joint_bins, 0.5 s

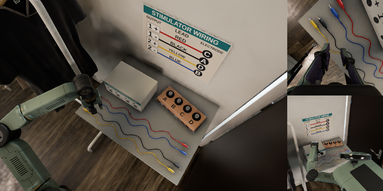R joints -72 112 75 105 64 98 97, 659 107 121, 0 0 -100, 71 -71 0, 27. Torso joints 591. Base. Camera 441 -267 1020, 39 19 -90, 44 -90 0

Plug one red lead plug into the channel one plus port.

145 125 157 86 140 119 88 58 128 128 128 128
